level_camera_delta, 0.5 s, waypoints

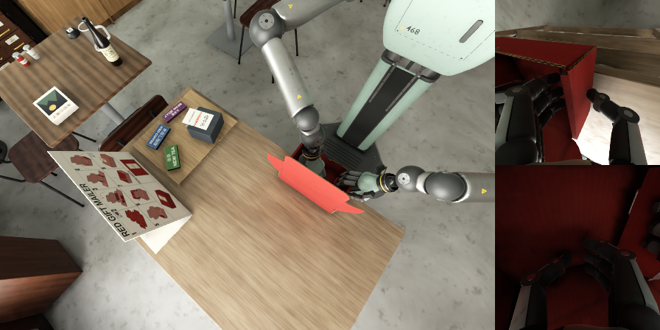R 191 868 259, 10 91 -40, 78 -32 -53, 17, tips 0 -17 144, 23 18 147, 0 18 146, -23 18 147. L 314 847 223, -48 87 10, 64 43 -64, 34, tips 0 23 144, 23 -34 146, 0 -29 146, -23 -25 146. Base. Camera 894, -6 93 36, 100 6 0

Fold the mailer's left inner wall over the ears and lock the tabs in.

R503515503501500498517t500483505i500501500m500500500r500500500 L498518501479491473476t500491499i500507500m500508500r500509499 B500500500
